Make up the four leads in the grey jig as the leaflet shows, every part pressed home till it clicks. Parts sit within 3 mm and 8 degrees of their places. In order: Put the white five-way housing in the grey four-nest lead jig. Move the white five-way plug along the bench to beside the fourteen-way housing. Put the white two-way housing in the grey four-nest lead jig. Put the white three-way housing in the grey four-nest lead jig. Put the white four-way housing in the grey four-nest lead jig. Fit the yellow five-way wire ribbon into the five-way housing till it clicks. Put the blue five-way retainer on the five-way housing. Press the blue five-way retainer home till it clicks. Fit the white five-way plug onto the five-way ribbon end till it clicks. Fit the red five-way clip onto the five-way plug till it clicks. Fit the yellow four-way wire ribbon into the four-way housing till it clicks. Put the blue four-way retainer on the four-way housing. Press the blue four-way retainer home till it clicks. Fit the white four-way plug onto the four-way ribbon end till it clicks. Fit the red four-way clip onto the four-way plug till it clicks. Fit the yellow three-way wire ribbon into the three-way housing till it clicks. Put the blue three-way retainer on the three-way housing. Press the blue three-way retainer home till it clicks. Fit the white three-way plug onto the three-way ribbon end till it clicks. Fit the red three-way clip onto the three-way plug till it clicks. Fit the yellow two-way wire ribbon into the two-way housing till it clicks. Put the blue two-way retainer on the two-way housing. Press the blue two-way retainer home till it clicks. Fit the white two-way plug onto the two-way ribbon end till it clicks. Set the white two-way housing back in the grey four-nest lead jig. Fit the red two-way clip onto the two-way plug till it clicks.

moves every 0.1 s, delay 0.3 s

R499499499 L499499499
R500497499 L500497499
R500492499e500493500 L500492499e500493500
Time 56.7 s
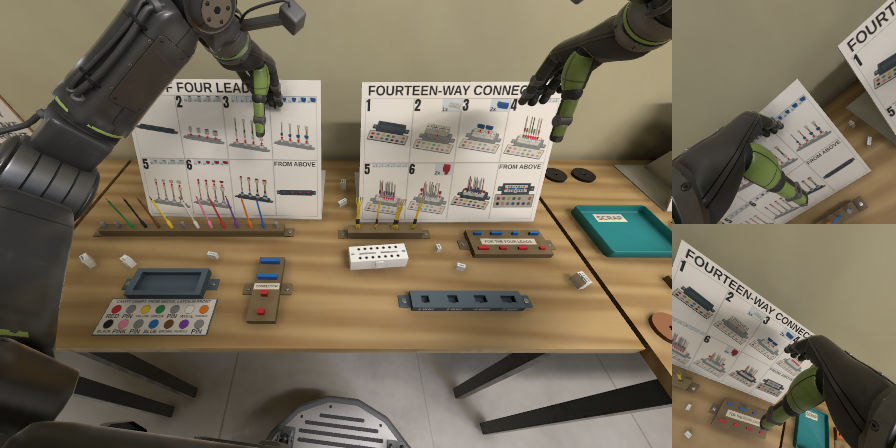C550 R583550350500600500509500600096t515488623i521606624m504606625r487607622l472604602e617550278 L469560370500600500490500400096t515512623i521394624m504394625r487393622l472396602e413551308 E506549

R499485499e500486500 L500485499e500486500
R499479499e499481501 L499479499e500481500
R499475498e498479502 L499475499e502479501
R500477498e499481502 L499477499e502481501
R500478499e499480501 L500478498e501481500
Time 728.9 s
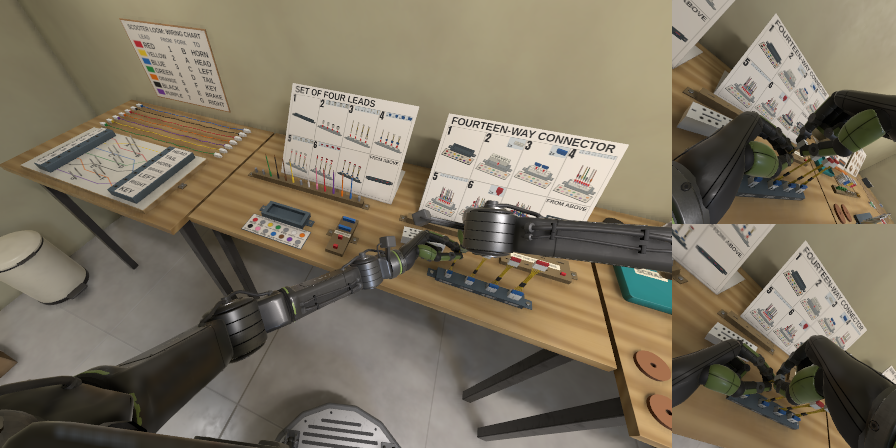C549 R570619342518598506541487590000t515538624i518555626m506545563r490543556l478542551e615551279 L570629343596505473473501404000t515459624i524448626m507447625r490457556l478459551e456611292 E506549

Rt505516494i502482492
R499502499499500499500t504519493i502480491
R499503499t504519493
R499503498499500499500i502479491
R499504498t504519493i501479490
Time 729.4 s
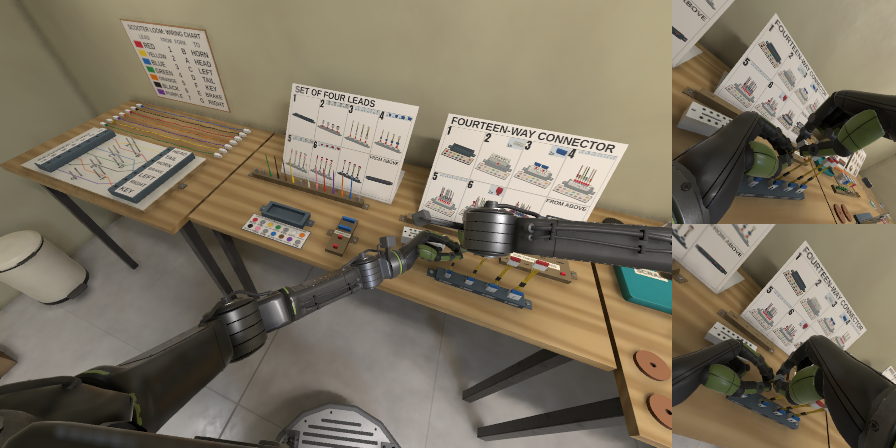C549 R570619342518598506541487590000t516537624i518554626m506545563r490543556l478542551e615551279 L569629343596505473473501404000t515459624i524448626m507447625r490457556l478459551e456611292 E506549

hold
Rt505519493i504480491
hold
R499502498
Rt505523491i505477489 L499498499
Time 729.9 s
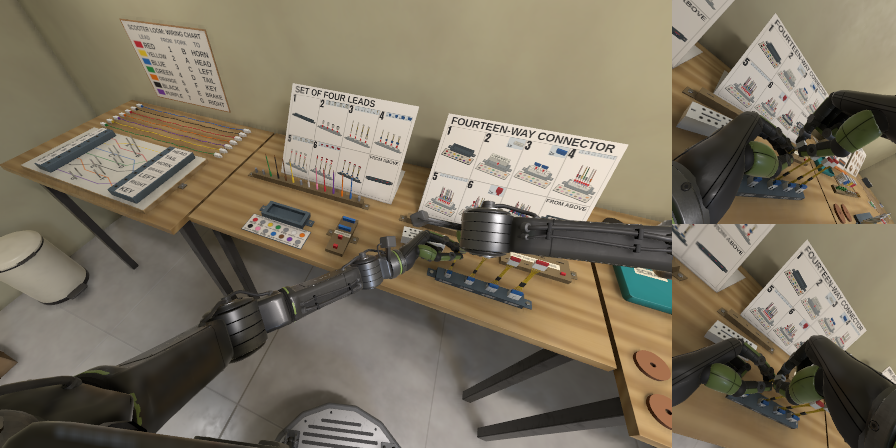C549 R570620342519598505541487590000t516537624i516554625m506545563r490543556l478542551e615551280 L570629343596505473473501404000t515459624i524448626m507447625r490457556l478459551e456611292 E506549

R499502499499500499500t505527489i505474487
R499501499499500497500t505527488i506473486
R498501499498500495500
R498500499498500494500
R497500499497500493500
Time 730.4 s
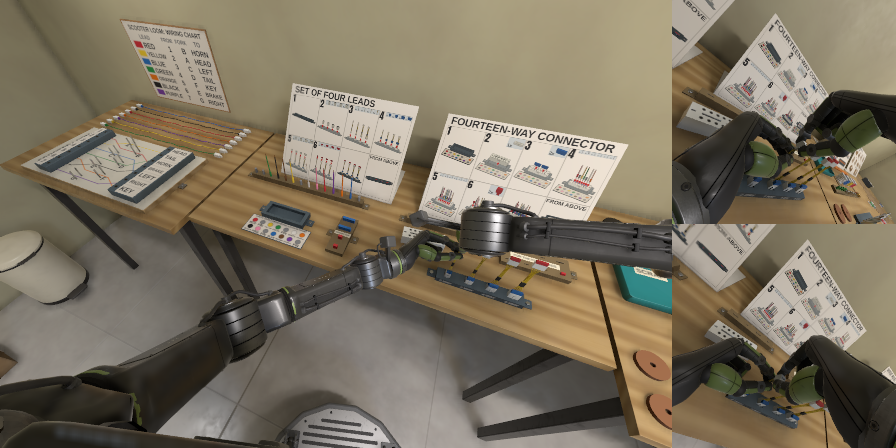C549 R570620342520598505541487590000t516538624i516554625m506545563r490543556l478542551e614551280 L570629343596505473473501404000t515459624i524448626m507447625r490457556l478459551e456611292 E506549

R498501499497500493500
R498501499
R499500499 Lt504486495i499505497
hold
R500500499500500499500
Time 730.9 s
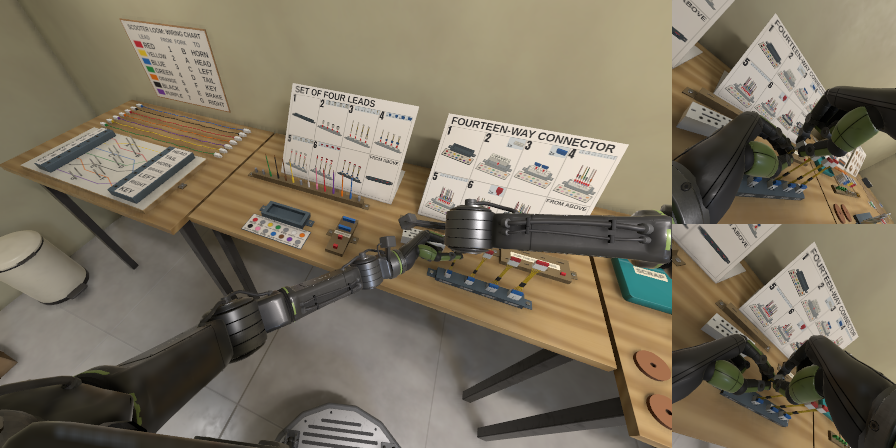C549 R570620342530595501539487591000t516538624i516554625m506545563r490543556l478542551e610551285 L569629343596505473473501404000t515459624i524448626m507447625r490457556l478459551e456611292 E506549

hold
Rt503527488
hold
R500501498 Lt501489496i499504499
hold
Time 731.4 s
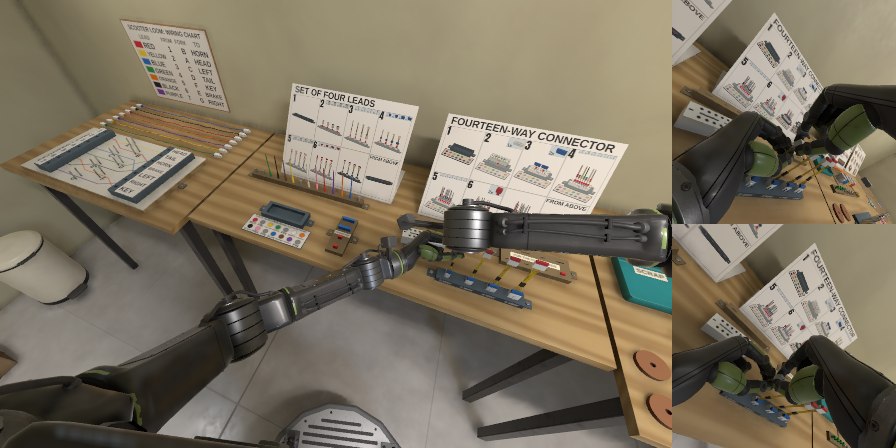C549 R569620342531595501539486591000t518538624i516554625m506545563r490543556l478542551e610551285 L570628343596505473473501404000t517457624i524449624m507449625r490457556l478459551e456611292 E506549

Rt502527488
hold
hold
R501500499t500521491i504478489 L496499501t501491497i499503499
R501499499t500517494i504482492 Lt501492497m499505497
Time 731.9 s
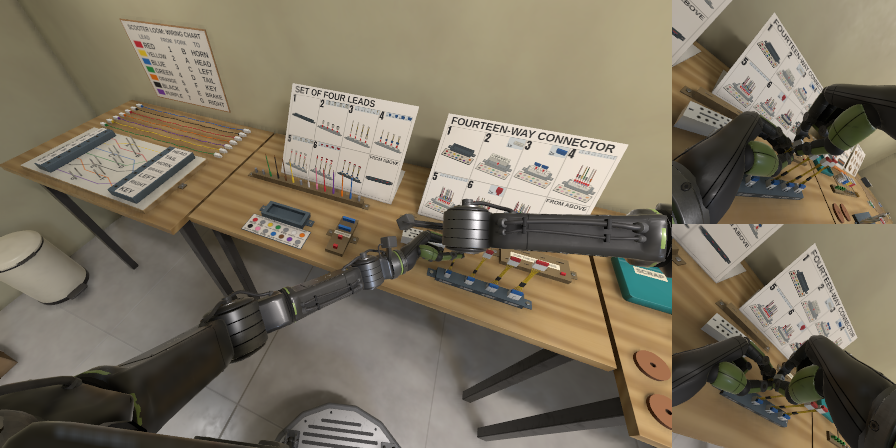C549 R569620342531595501539486591000t518538624i516554625m506545563r490543556l478542551e610551285 L570628343596505473473501404000t516457624i524449625m507449625r490457556l478459551e456611292 E506549

R500498499t500514495i503484494 L496500502t501493498m499504498
R500497498t500512496i503487495 L495500502t500494498i499502499
Rt499511497i502488496 Lm499503498
Rt499509497i501488495
R501498499t499509497i500489496 Lt500494498
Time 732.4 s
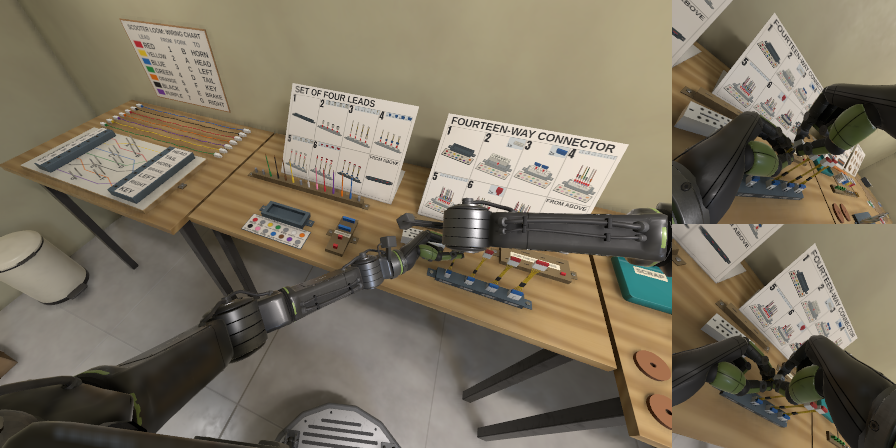C549 R569619342531595501539487591000t517537624i517555626m506545563r490543556l478542551e610551285 L570628343596505473472501404000t516458624i524448625m506449625r490457556l478459551e456611292 E506549

Ri501490496 Lm500503499l500500501
Rt499509497i501492497
hold
Rt499508498
Rm500500501 Lr500501501
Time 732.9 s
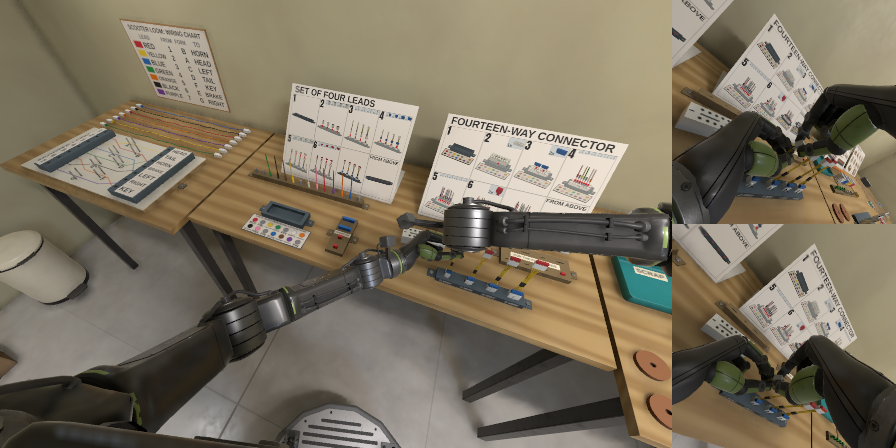C549 R569619342531595501539487591000t516536625i516554625m506545563r490543556l478542551e610551285 L570628343596505472472501404000t516458624i523448625m506448625r490457556l478459551e456611292 E506549

Rl501500501
hold
Ri501493498r500500501
Rl500499500
hold
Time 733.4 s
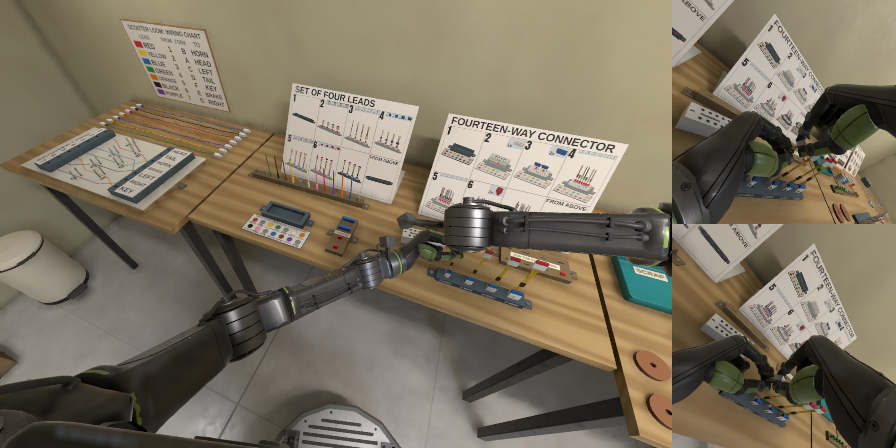C549 R569619342531595501539487591000t516536625i516554625m506545563r490543556l478542551e610551285 L569628343596505473472501404000t515458624i523448625m506448625r490458557l478459552e456611292 E506549

hold
R500498499t500509497i502491497
R500497499r500500499
R500495498l500501500
R500493498i501490496m500500499 Li499503499m500502499
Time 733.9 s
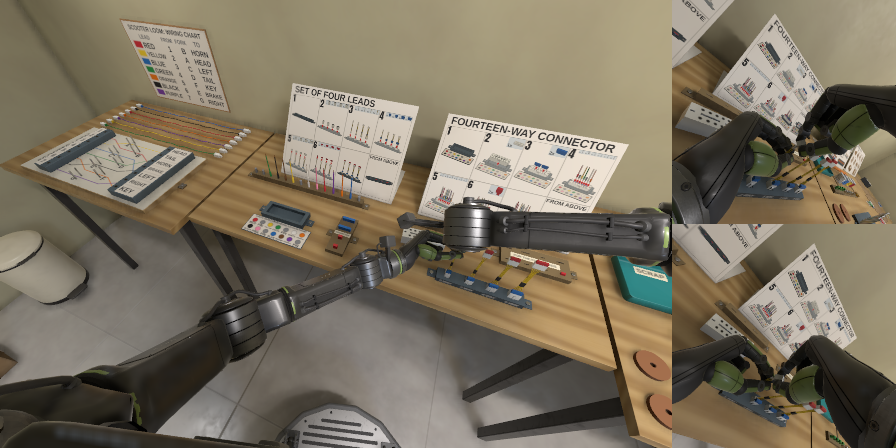C549 R569619342531595501539487591000t516536625i516555626m506545564r490543557l478541552e610551285 L569628343596505473472501404000t515458624i523448625m506448625r490458557l478459552e456611292 E506549

R500492499
R500492499
R500494499 L499499499
Li500503499
hold
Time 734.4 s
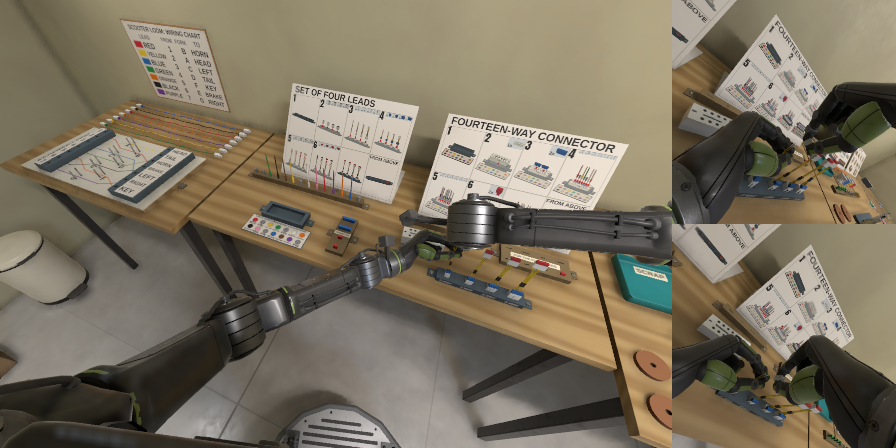C549 R570616342531595501539486591000t515536625i516554625m506545563r490543556l478542551e611550284 L569629343596505473473501404000t515457624i523448625m506449625r490458557l478459552e455611292 E506549

hold
Lt500496498m500501499l501500501
Lt500497499i499502500r500500501
Lt500498500i499501500r500501502l501501502
Lm500501500r500501502
Lt500498499r500501502l500501502
Lt500498499r500500502l500501502
Lm500501500r500500502
Ll501500502
Lt500498500i500501500r500500501
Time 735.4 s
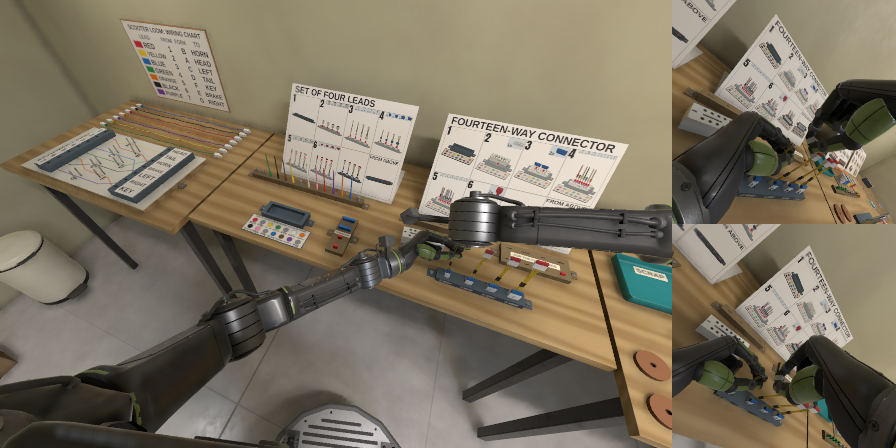C549 R570616342531595501539486591000t515536625i516554625m506545563r490543556l478542551e611549284 L569629343596505473473501404000t515458624i523448625m506448625r490459560l478460554e455611292 E506549

Lt500501500i500499500m500498500r500500502
Lt500506500i501494500m500493500l500500502
Ri501492497r500501499l501500499 Lt500509500i501493500m500491500r500500502l500501503
Lt500508500i500492500r500500502
Lm500496500
Lr500501501
Lr500501501
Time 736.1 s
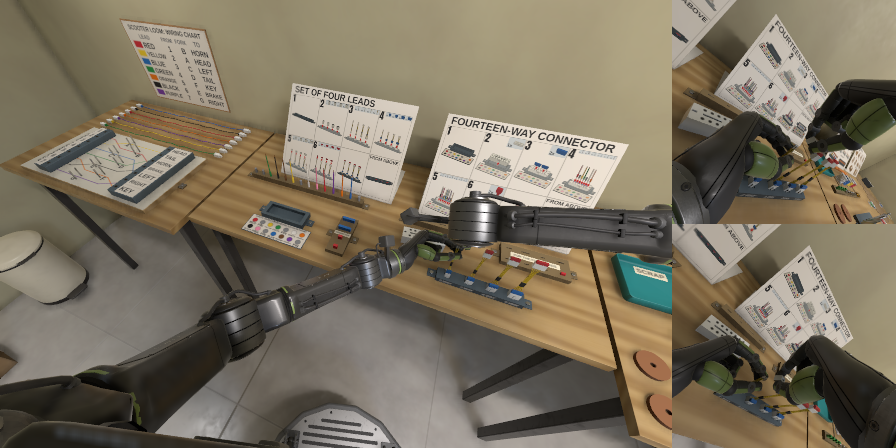C549 R570616342531595501539486591000t515536625i516554625m506545563r490543556l478542551e611549284 L569629343596505473473501404005t515463624i524443625m506443625r490459564l479461558e455611292 E506549

hold
hold
hold
hold
R501489500e500493499
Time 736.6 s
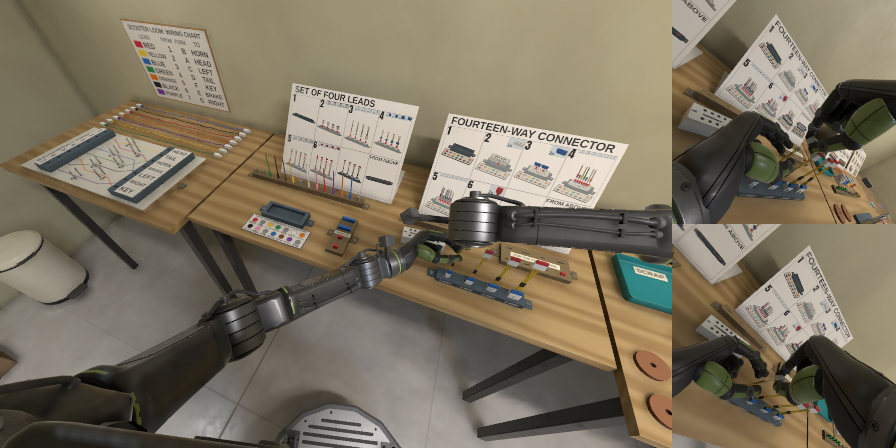C549 R570616342531595501539486591000t515536625i516555625m506545563r490543556l478542550e611549284 L569629343596505473473501404014t515467624i523439625m506439625r490460566l479461559e455611292 E506549

R506481502499501500500e503488496
R522489504499501499500e510494488
R539502505498501498500e517500480
R549508502498501498500i501493498m500500501r500499501l500500501e519503475
R550507499498501498500e519502473 Le501499500
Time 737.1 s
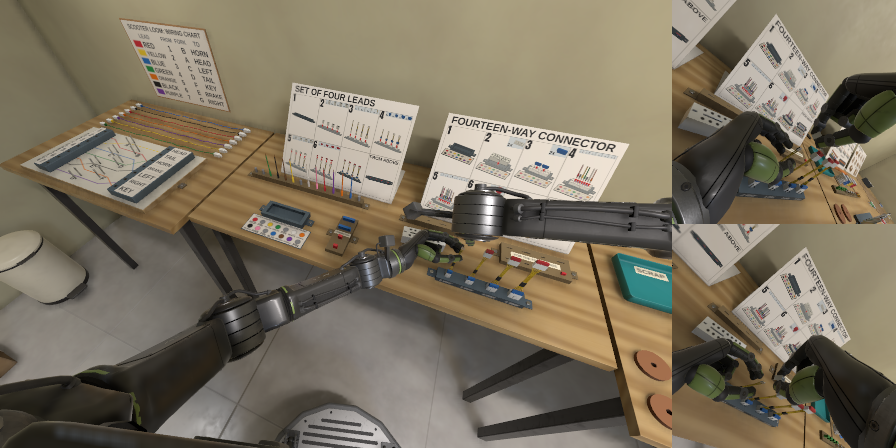C549 R573611342531595500540487591000t515536625i516555625m506545563r490543556l478542550e613546281 L569628343596505473473501404014t515467624i523439625m506439625r490460566l479461559e455611292 E506549

R549508494498501498500e519504471
R548508491498501498500e516503473
R547510488498501497500
R546510486499501497500
R544515482498501498500
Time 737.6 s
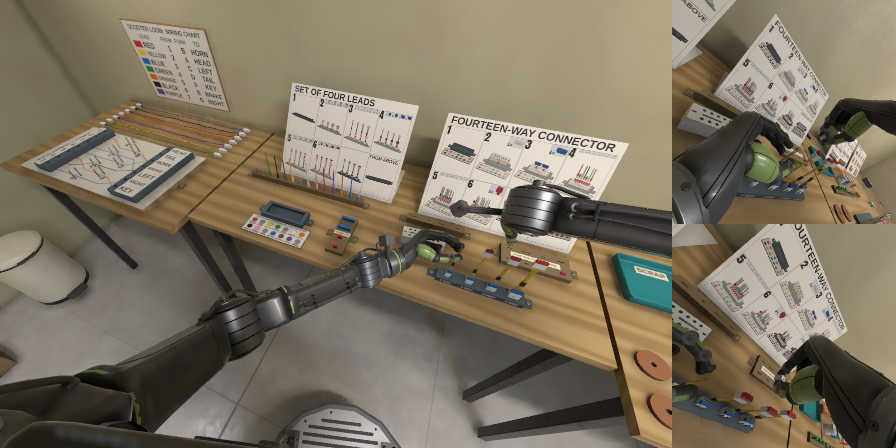C549 R597615343535594496541489591000t515537624i516555626m506545564r490542557l478542551e621547270 L569628344596505473473501404014t515467624i523439625m506439625r490460566l479461559e455611292 E506549

R542516480498501498500
R539521478498501497500
R534526477497501497500
R527532476497501497500t502508498l501499501
R520536477498501496500e501507497
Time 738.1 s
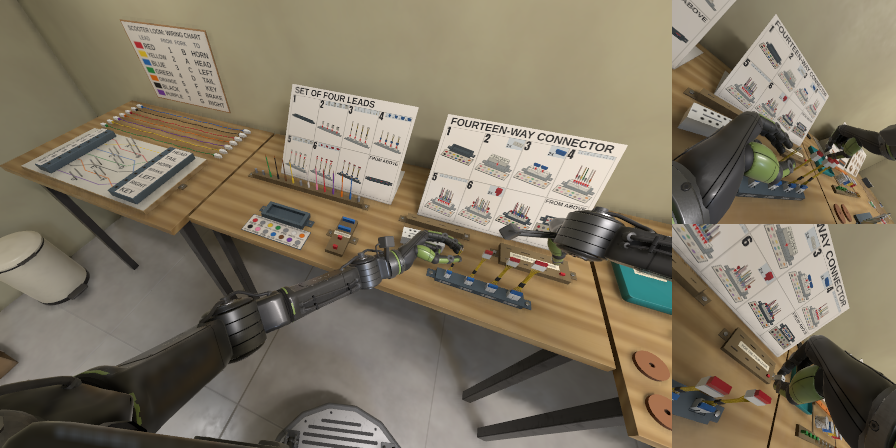C549 R625625334539592491542491590000t515537624i516555626m506545564r490542557l478542551e629552251 L569629343596505473473501404014t515467624i523439625m506439625r490460566l479461559e455611292 E506549

R511535483498501497500
R504529491499501498500
R501523495499500499500e497513507
R500517498
R499508499
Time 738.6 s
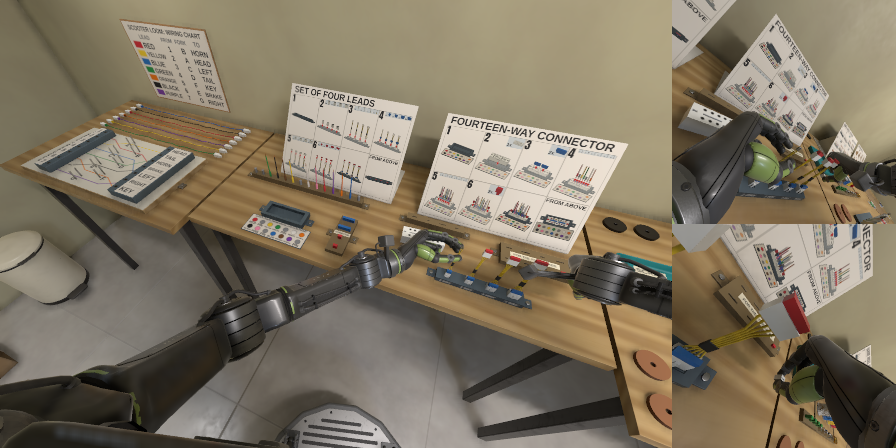C549 R636641324543589486544493590000t516537625i516555626m506545564r490542557l479541552e629554249 L569629344596505473473501404014t515467624i523439625m506439625r490460566l479461559e455611292 E506549

hold
hold
hold
hold
hold
R500498499
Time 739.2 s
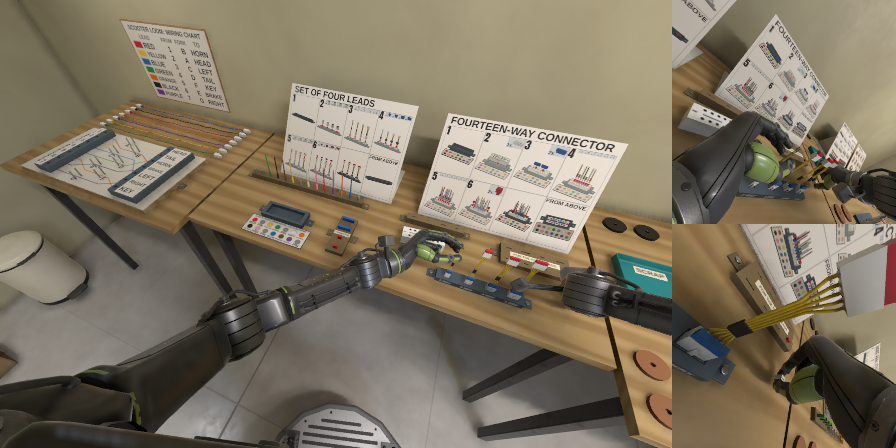C549 R637649322544589485544494590000t516537625i516555626m506545564r490542557l479541552e629558252 L569628344596505473473501404014t515467624i523439625m506439625r490460566l479461559e455611292 E506549

hold
hold
Rt500507498
hold
hold
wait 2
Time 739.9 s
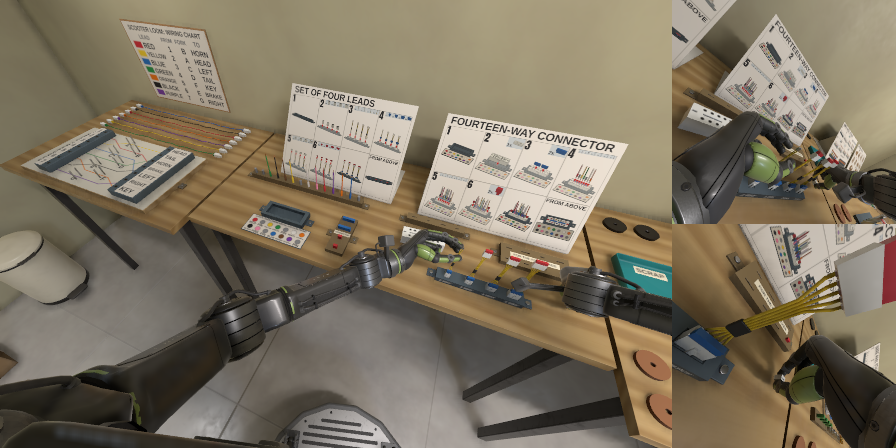C549 R637649322544589485544494590000t515537625i516555626m506545564r490542557l479541552e629558252 L569628344596505473473501404014t515467624i523439625m506439625r490460566l479461559e455611292 E506549

hold
R499501499501500499500
R499503499
R499504499500500499500
R499504499500500499500
R499502499
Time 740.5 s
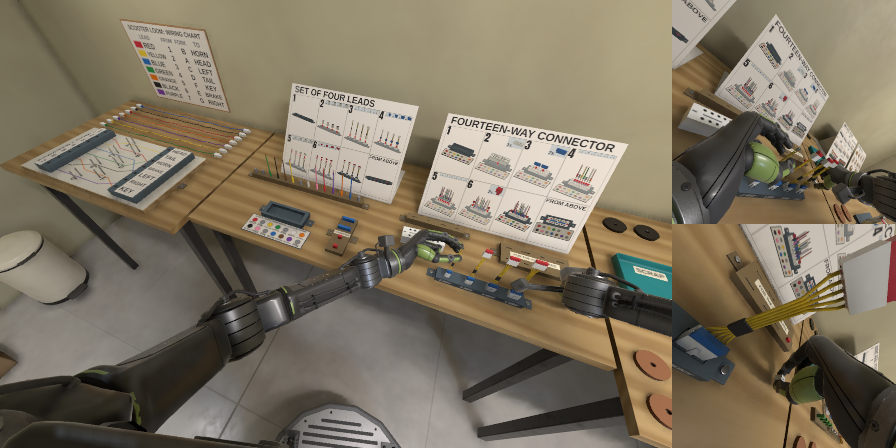C549 R637650322544589485543493590000t515537625i516555626m506545564r490542557l479541552e629559252 L569628344596505473473501404014t515467624i523439625m506439625r490460566l479461559e455611292 E506549

hold
hold
Rt501504499i501496499
Rt501500500i500499500
Rt500498500i500502500
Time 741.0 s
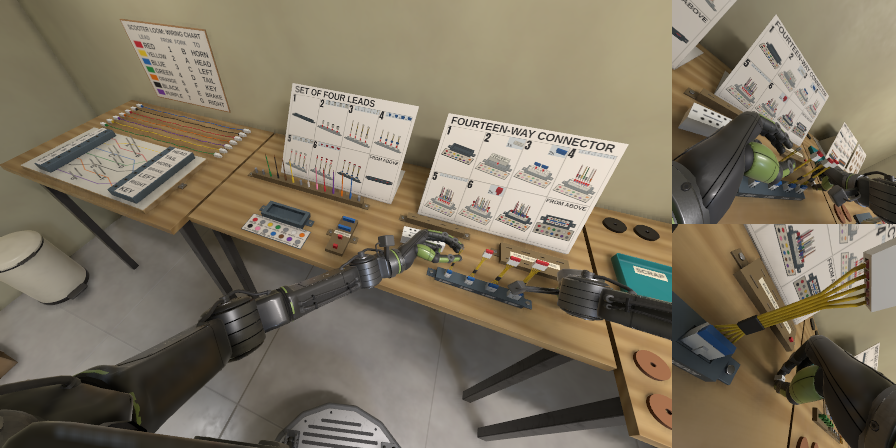C549 R637651322545588485543493590000t514537625i516555626m506545564r490542557l479541552e628560253 L569628344596505473473501404014t515467624i523439625m506439625r490460566l479461559e455611292 E506549

Rt500495500i499504499
Rt500492500i499507499m500500502r500499502l500500502
Rt501492500m500498504
Rt502492500i500503500m500499503r500498506l500498505
Rm500498505r500499505
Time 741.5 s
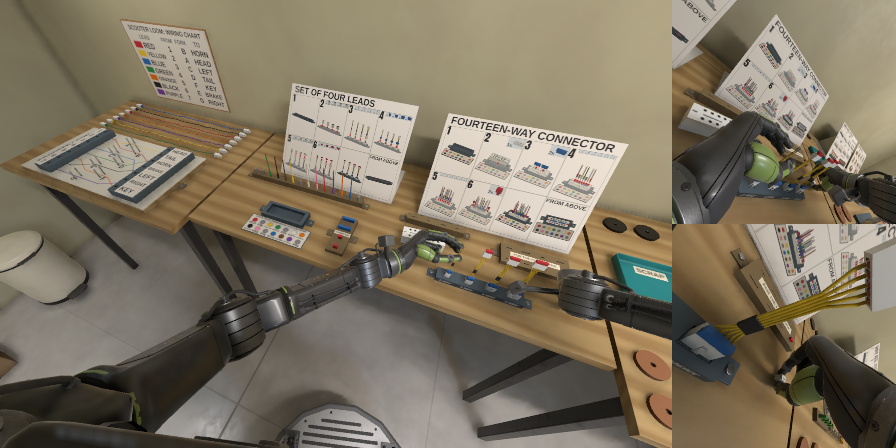C549 R637651322545588485543493590001t514535624i516559626m506545564r490542557l479541552e628560253 L569629344596505473473501404014t515467624i523439625m506439625r490460566l479461559e455611292 E506549

Rt502495501m500498504l500500503
Rm500499504r500500502l501500502
Rr500500502
Rt503498501m500501502r500500502
Rl500500501
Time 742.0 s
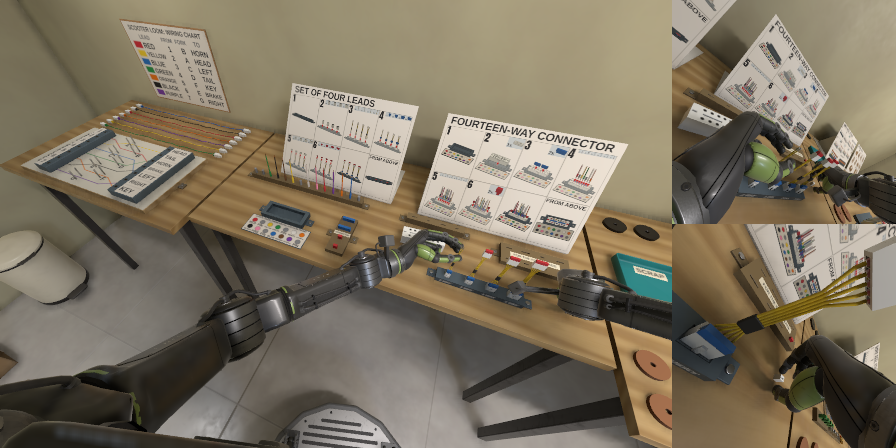C549 R637651322545588485543493590009t514528624i516563625m507542572r490540564l479539558e628560253 L569628344596505473473501404014t515467624i523439625m506439625r490460566l479461559e455611292 E506549

R499499499501500502500m500501502r500500501
R500499499502499505500
R500498499503498509500
R501497498504498513500t504499501
R502497499505498515500
R502498499505498516500t503500501
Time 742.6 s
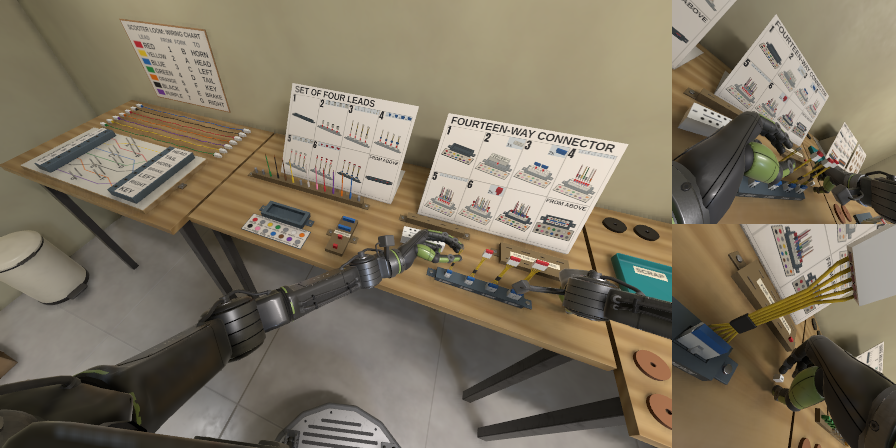C549 R637651322541590487543494590009t514529624i516563625m507543574r490540566l479539559e629559251 L569629344596505473473501404014t515467624i523439625m506439625r490460566l479461559e455611292 E506549

R501498498505497516500
R501498498505497515500t502501500
R501498499505498514500
R502498499504498513500t500501499
R502498499503498511500t498502499
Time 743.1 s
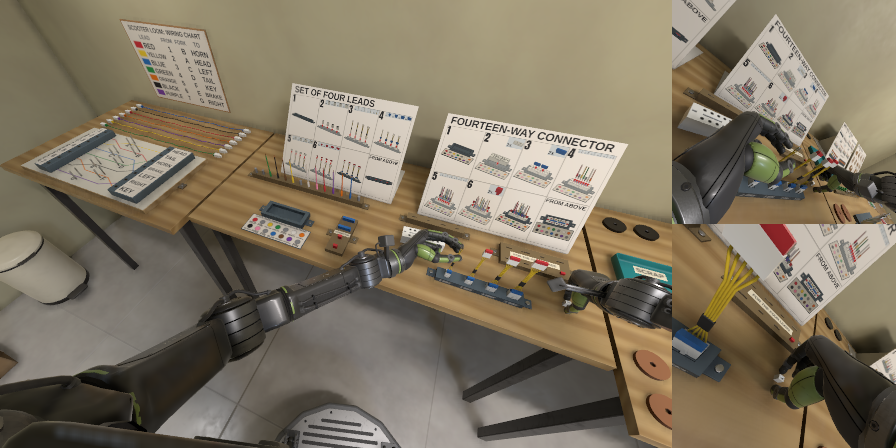C549 R637651322514599496540498592009t517529625i516563625m507543574r490540566l479539559e631557242 L569628344596505473473501404014t515467624i523439625m506439625r490460566l479461559e455611292 E506549

R501498499503498509500
R500498499502499506500t498501500
R499498499501500502500
hold
hold
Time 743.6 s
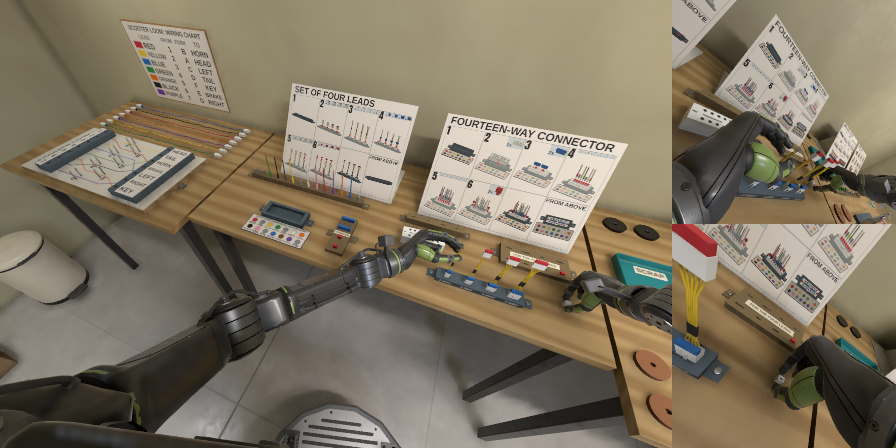C549 R638651322493600502536501593007t516531624i516563625m507543574r490540566l479539559e631555238 L569628344596505473473501404014t515467624i523439625m506439625r490460566l479461559e455611292 E506549

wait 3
R498499499
hold
hold
R499499499
hold
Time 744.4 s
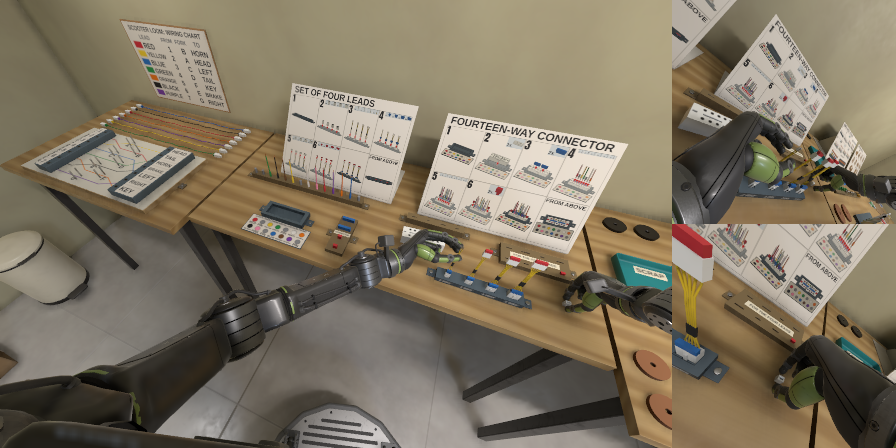C549 R637651322492600503536500593007t515531624i516563625m507543574r490540566l479539559e631555238 L569629344596505473473501404014t515467624i523439625m506439625r490460566l479461559e455611292 E506549

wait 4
R499499499501499500500
hold
R499500499
hold
hold
R499498499
hold
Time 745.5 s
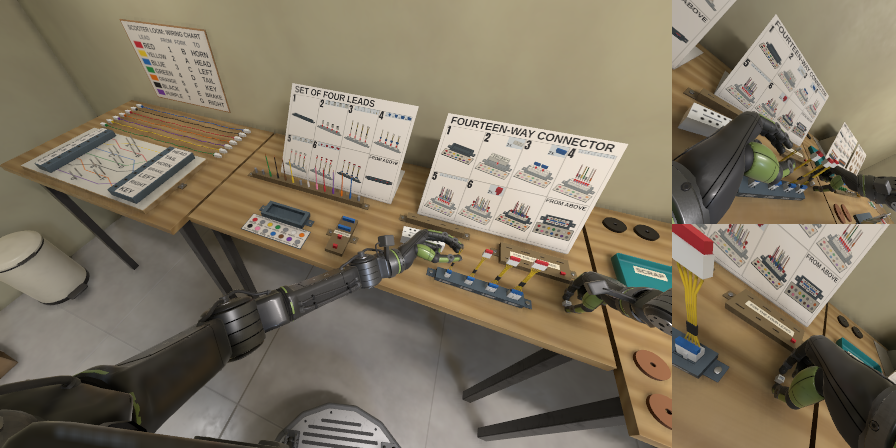C549 R638651322492600503536500593007t515531624i516563625m507543574r490540566l479539559e631556238 L569628344596505473473501404014t515467624i523439625m506439625r490460566l479461559e455611292 E506549

hold
Rt500505500i500495500
hold
Rt500505500i500495500
Rt500505500i501495500
Rt500505500i501495500
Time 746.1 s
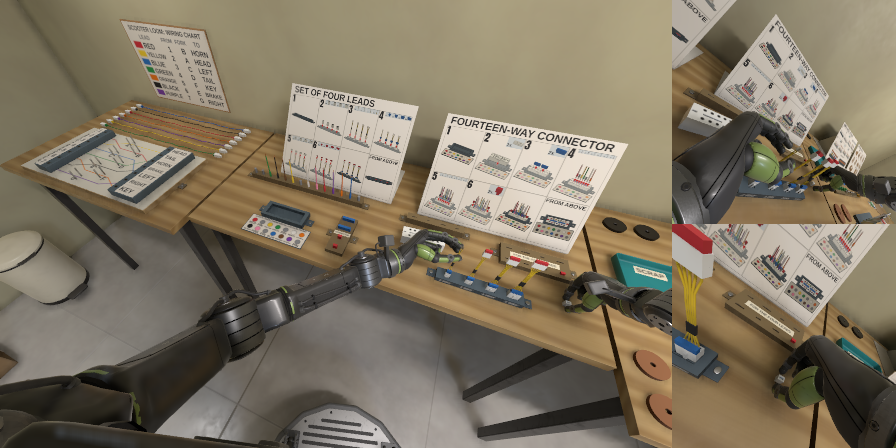C549 R638651322492600503536500593006t515532625i516562626m507543574r490540566l479539559e631555238 L569628344596505473473501404014t515467624i523439625m506439625r490460566l479461559e455611292 E506549

Rt500501500i500497500
Rt501505498i501494498m500500499r500500499l500500499
Rt501507497i501492497m500500497r500500497l501500497
Rt501508497i501493497
Rt500510497i501492497m500500497r500500497l501500497
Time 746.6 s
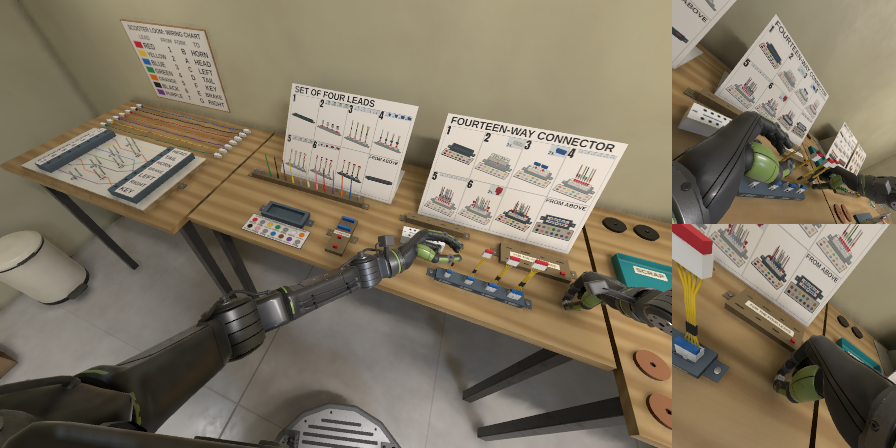C549 R638651322492600503536500593000t515537625i516557626m507543574r490540566l479539559e631555238 L569628344596505473473501404014t515467624i523439625m506439625r490460566l479461559e455611292 E506549

Rm500500497r500500497l500500498
Rt501509498m500500497l500500498
Rm500500497r500500497l500501498
R498497499
R498491499m500500497r500501498l500501498
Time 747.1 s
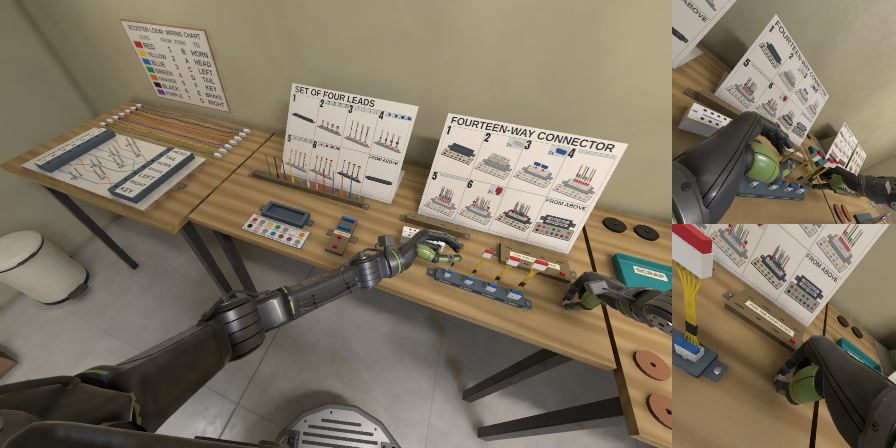C549 R638651322492600503536500593000t515538624i516556626m507543570r490540562l479539556e631555238 L569628344596505473473501404014t515467624i523439625m506439625r490460566l479461559e455611292 E506549

R497482500
R493469502
R487459505m500501499r499501499l500501499
R480455508501501500500
R475455510
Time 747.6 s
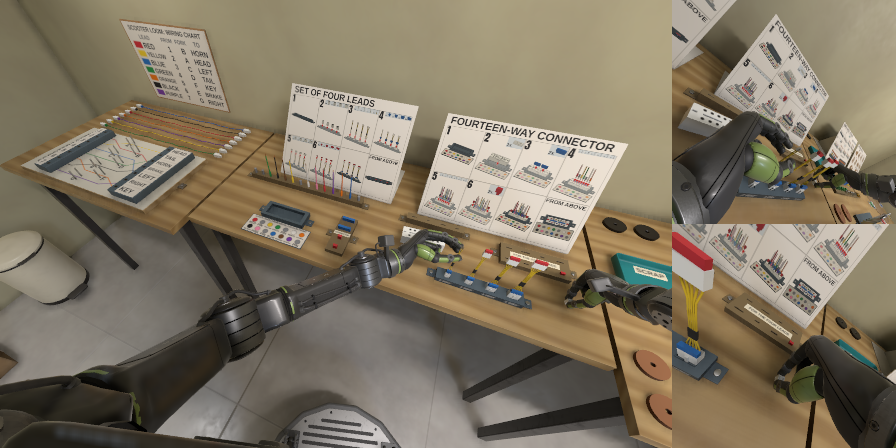C549 R637647323492600504536500593000t515537625i516556626m507543566r491541558l479540553e632555236 L569629344596505473473501404014t515467624i523439625m506439625r490460566l479461559e455611292 E506549

R470458511
R465462513500501500500
R460467514
R456472514500501499500
R453478514e498492527 Le502500500
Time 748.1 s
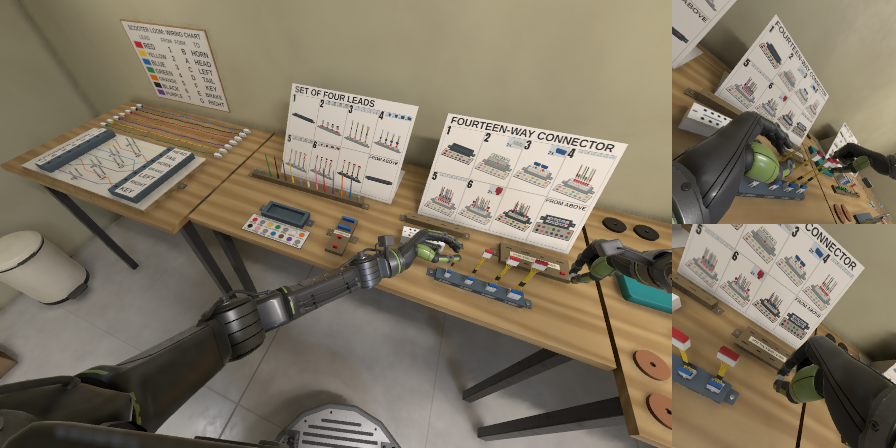C549 R627625328492600505537498593000t515538625i516556626m507544565r490542558l478541552e632552230 L569629344596505473473501404014t515467624i523439625m506439625r490460566l479461559e455611293 E506549

R451483514501501500500e496491532
R449487513e494493535
R448492511501501499500e491494539
R448495510e489494540
R448498509e486496541
